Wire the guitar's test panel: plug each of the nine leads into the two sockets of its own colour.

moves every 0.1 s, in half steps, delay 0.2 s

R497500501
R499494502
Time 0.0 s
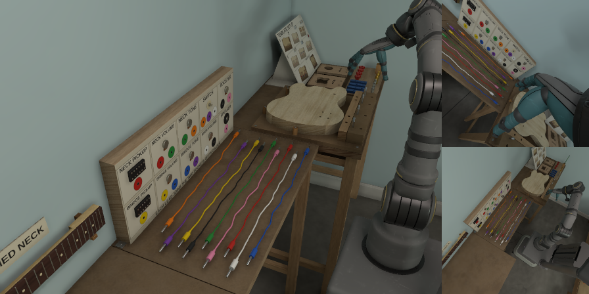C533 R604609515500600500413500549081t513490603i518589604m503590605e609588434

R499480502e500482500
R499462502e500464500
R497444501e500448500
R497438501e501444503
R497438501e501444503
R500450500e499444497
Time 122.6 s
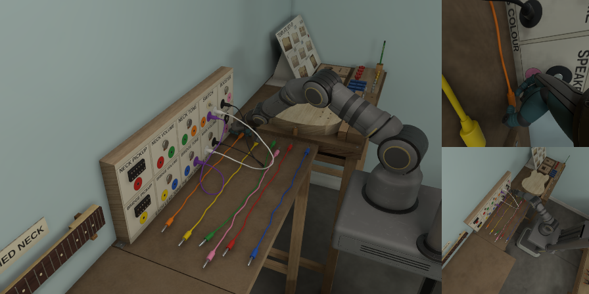C533 R516700583520582554406500535013t514521591i514555592m505537562e568613498

Rt501504500i501495500
Rt501504500i501495500
Rt500504500i500495500
Rt500502500i500499500
Rt500504497i501494496m500500499
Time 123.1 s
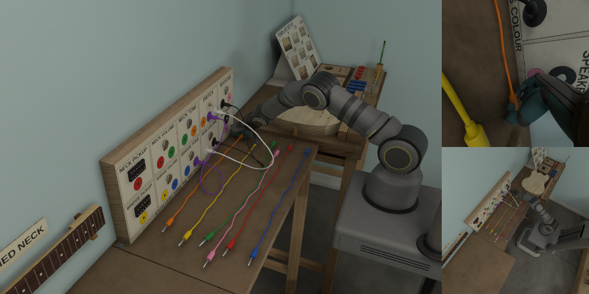C533 R516700582520582554406500535006t515525591i516549592m505536562e567614498

Rt501511494i503489492m500500497
Rt502515491i504485489
Ri503486491m500500497
Rt502517491i504485491m500500497
Ri503485491
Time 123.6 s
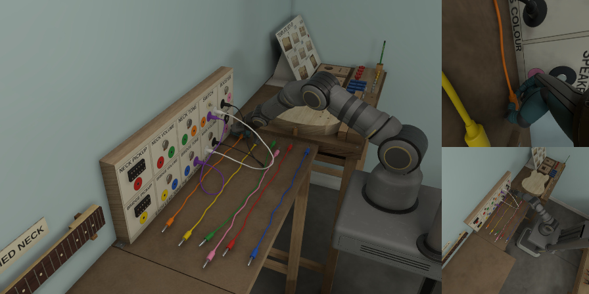C533 R516700582520582554406500535004t515526590i515547591m505537560e567614498

Rm500500497
R502492501
R503472499500498500500
R505452498504494501500m500500498
R512438492510486506500
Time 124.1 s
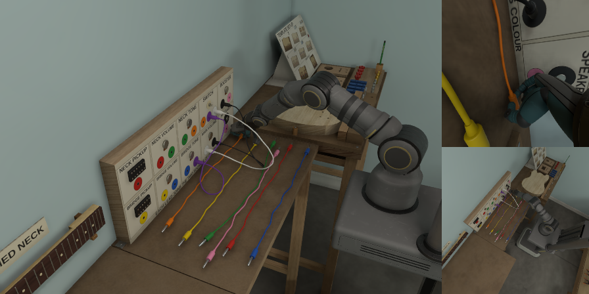C533 R516699582520582554406500535003t515526590i516547592m505537556e567613498

R523436481516478509500
R541438467522470511500i503484490m500501498
R560438451525464512500
R578440434526462510500
R588442421522460509500
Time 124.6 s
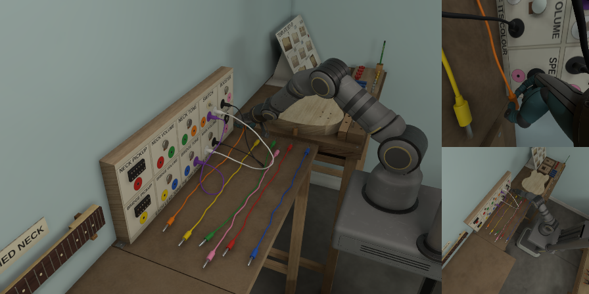C533 R522687578506576565402491519004t515526591i516547592m505537553e573600493

R591446407519460506500
R588450397514458503500
R579452389509456499500
R564454381503456497500
R545456376499454493500
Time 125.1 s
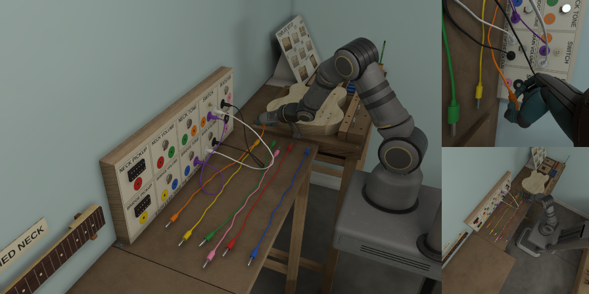C533 R537676562485566573401486493004t515526591i516547592m505538553e583587486

R523460371495452491500
R499464373494452489500
R473468377493452486500
R445470390491452484500
R419474405492452482500
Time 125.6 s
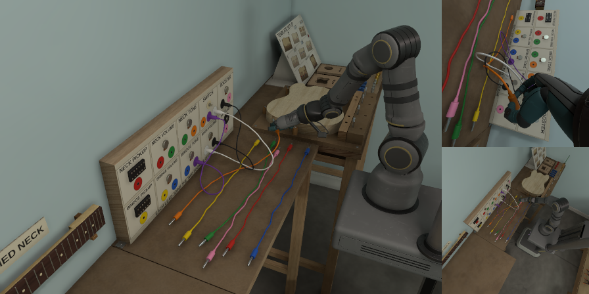C533 R542667534464569563409491459003t515526590i516547592m505538553e604575472

R395478424493454480500
R379482441495456481500
R369484456497458481500
R364486469497458481500
R366490481497458481500
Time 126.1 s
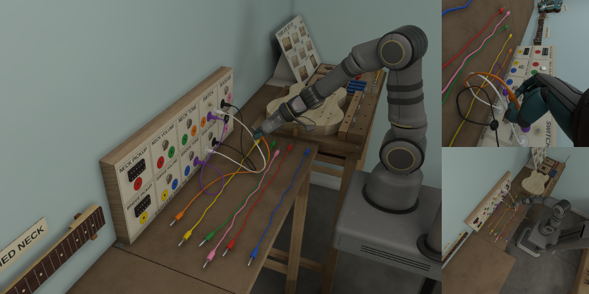C533 R521663518456577547426500432003t515526590i516547592m505538553e600576471

R374492491497458481500e395548527
R390494499497460481500
R410494505498462482500
R432496509500468485500
R447498513500476489500
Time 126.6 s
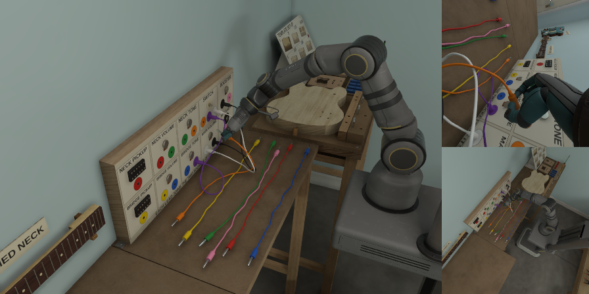C533 R497661515456584532449506414003t515526590i516547592m505538553e580585476

R454498518500486494500
R458498518
R471498514
hold
hold
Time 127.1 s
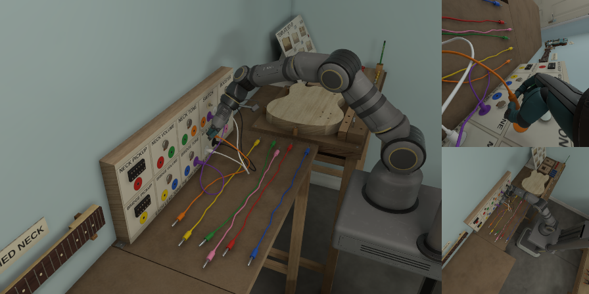C533 R487661518457586528459509409003t515526590i516547592m505538553e571594481

hold
hold
hold
R494508500
R487516501
R481516503
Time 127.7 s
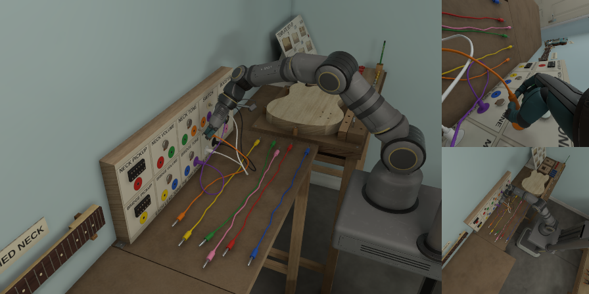C533 R486661518457586528459509409003t515526590i516547592m505538553e571594481

R483508506
R486502507
R488498508
R489496506
R489498506
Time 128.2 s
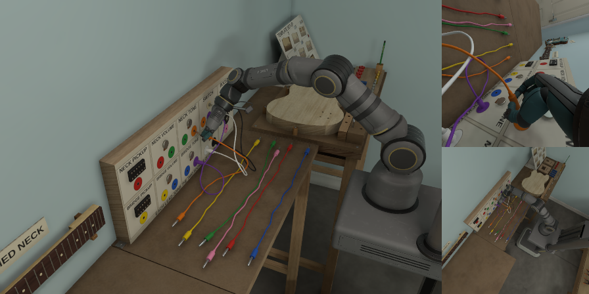C533 R483663519457586528459509409003t515526590i516547592m505538553e568598482

hold
hold
hold
hold
R499496502t502522486i505480483
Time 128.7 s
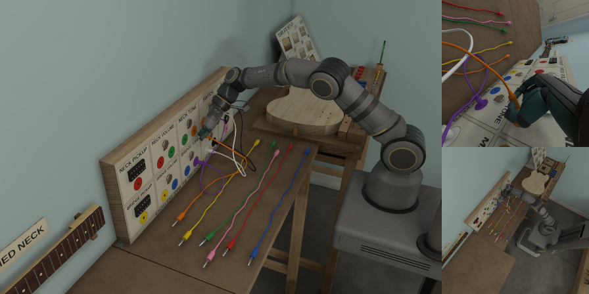C533 R482663520457586528459509409003t515526590i516547592m505538553e568599483

R498492506t502523485i505479482
R497490507t503525484i506477481
R494490509
R491492507500498500500
R488494508t502523486i505478482
R486496509t503524484i506477480
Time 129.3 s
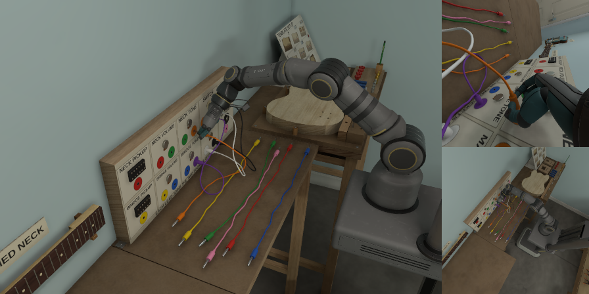C533 R481662520457586527459509409003t515527590i516547592m505538553e567600484

R486498509
R484498509
R484498509
R483498510
R481498510
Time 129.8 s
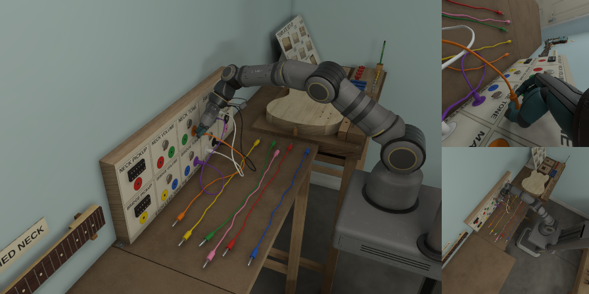C533 R479662522457586527460509409003t515527590i516547592m505538553e566603485

R478498511
R478498513
R476498512
R473498513
R474498511
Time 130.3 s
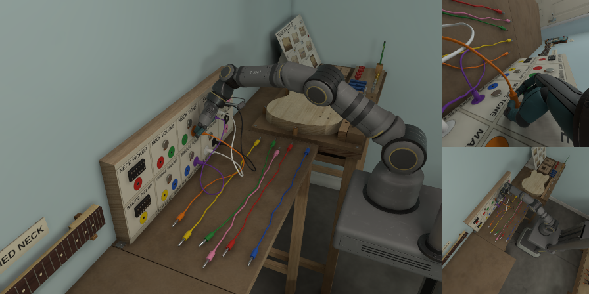C533 R478662522457586527461509409002t518528589i516547592m505538553e564606486

R479498509
hold
hold
hold
hold
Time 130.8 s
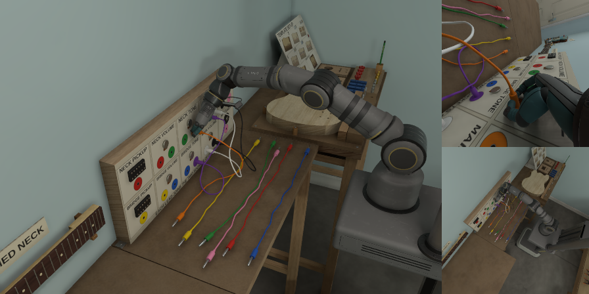C533 R476662523457586527461509409002t518528589i516547592m505538553e563609488

R492498503t500513494i503486492
R497496501t499500500i500499500
R500496500t500499500i500501500
Rt500498500i500501500
R501492498498500499500t499498499i500501499
R504484495t499497500i500502499
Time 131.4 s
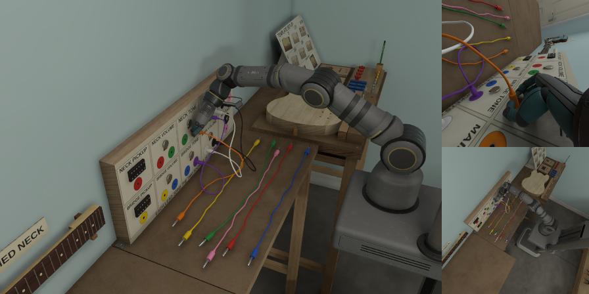C533 R476662524456586527460509409004t518526589i515549593m505538553e564607487

R509470493t497491501i499511499m500499503
R515462489t496486502i498516499m500499506
R519460486498502499500t496489502i498513499m500498506
R521462485496504499500t498496500m500500505
R519472486493512497500m500500504
